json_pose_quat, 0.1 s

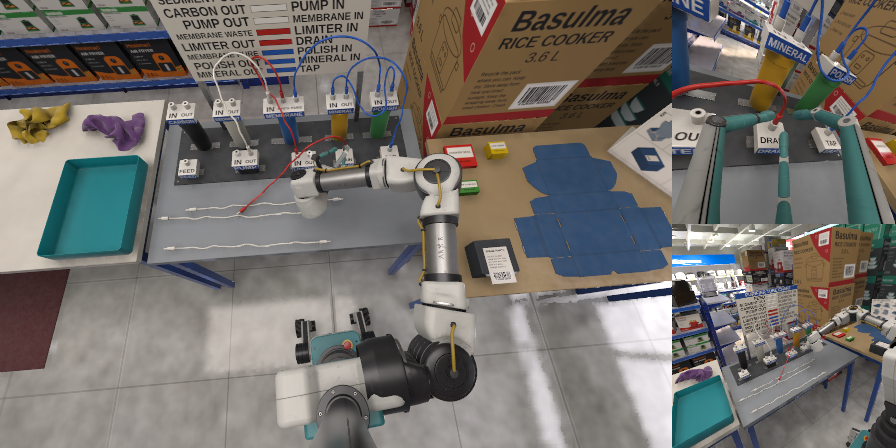R 754 -128 885, 81 -45 -37, -49 -87 -2, 33, tips 0 -23 200, 20 11 199, -20 11 200. Base. Camera 157 -13 1739, 35 -6 -93, -16 -99 0
{"arm": {"position": [0.754, -0.128, 0.885], "rotation": [0.135, 0.797, -0.218, 0.547], "gripper": 0.033, "thumb": [0.000, -0.023, 0.200], "index": [0.020, 0.011, 0.199], "middle": [-0.020, 0.011, 0.200]}, "base": [0.000, 0.000, 0.000]}

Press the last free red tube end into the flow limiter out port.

{"arm": {"position": [0.707, -0.098, 0.917], "rotation": [0.105, 0.832, -0.256, 0.482], "gripper": 0.032, "thumb": [0.000, -0.023, 0.199], "index": [0.020, 0.012, 0.199], "middle": [-0.020, 0.012, 0.200]}}
